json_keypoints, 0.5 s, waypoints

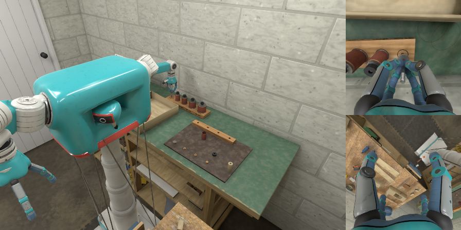R 298 -379 454, 1 -9 -100, 2 100 -9, 126, tips 0 -73 123, 72 0 123, 0 72 123, -72 0 123. L -225 740 92, 0 0 -100, -74 -67 -1, 3, tips 0 8 123, 8 0 123, 0 -8 124, -8 0 124. Base. Camera 775 -360 901, -55 61 -58, 75 66 -1
{"right": {"points": [296.6, -368.2, 573.9, 296.1, -451.6, 460.8, 299.2, -306.1, 447.9], "thumb": [0.0, -72.6, 123.2], "index": [72.5, 0.0, 123.2], "middle": [0.0, 72.4, 123.3], "ring": [-72.4, 0.0, 123.3]}, "left": {"points": [-225.3, 739.0, 211.5, -233.4, 731.8, 91.5, -216.5, 747.3, 91.6], "thumb": [0.0, 8.1, 123.1], "index": [8.4, 0.0, 123.2], "middle": [0.0, -8.3, 123.9], "ring": [-8.1, 0.0, 123.5]}, "base": [0.0, 0.0, 0.000]}

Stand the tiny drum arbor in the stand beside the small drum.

{"right": {"points": [296.8, -368.5, 573.8, 296.3, -451.8, 460.6, 299.4, -306.3, 447.8]}, "left": {"points": [-222.7, 740.5, 208.1, -229.6, 734.1, 88.1, -214.9, 747.6, 88.2], "thumb": [0.0, 1.5, 119.5], "index": [-1.5, 1.0, 117.5], "middle": [0.0, 2.0, 118.7], "ring": [1.0, 1.0, 118.5]}, "base": [0.1, 0.0, 0.000]}
